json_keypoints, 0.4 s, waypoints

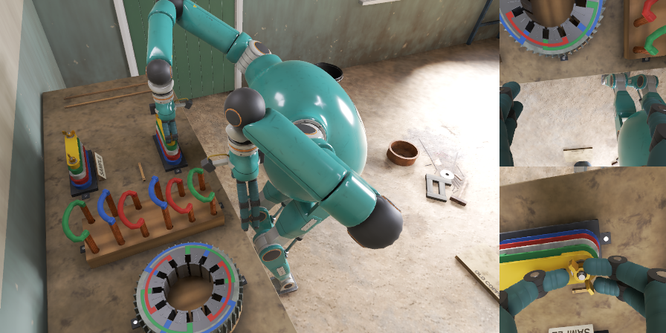R 409 -72 122, 0 0 -100, -8 100 0, 18, tips 0 -22 130, 12 9 129, -12 18 132. L 269 357 271, 0 0 -100, 0 -100 0, 126, tips 0 75 145, 12 -74 147, -12 -74 147. Base. Camera 391 832 846, -20 -69 -70, -97 25 3
{"right": {"points": [409.3, -71.8, 242.3, 410.2, -90.7, 122.3, 407.3, -53.1, 122.3], "thumb": [0.0, -21.5, 130.0], "index": [11.5, 8.7, 129.0], "middle": [-11.5, 17.8, 131.9]}, "left": {"points": [268.7, 356.8, 391.1, 268.7, 283.8, 271.1, 268.6, 429.9, 271.1], "thumb": [0.0, 75.1, 145.4], "index": [11.5, -74.1, 146.5], "middle": [-11.5, -74.1, 146.5]}, "base": [0.0, 0.0, 0.000]}

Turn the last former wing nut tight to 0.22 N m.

{"right": {"points": [412.5, -90.0, 292.7, 415.8, -134.9, 172.7, 408.4, -45.2, 172.7], "thumb": [0.0, -45.2, 145.6], "index": [11.5, 41.2, 145.3], "middle": [-11.5, 41.7, 145.0]}, "left": {"points": [268.7, 356.9, 391.1, 268.7, 283.9, 271.1, 268.7, 430.0, 271.0]}, "base": [0.0, -0.2, 0.000]}
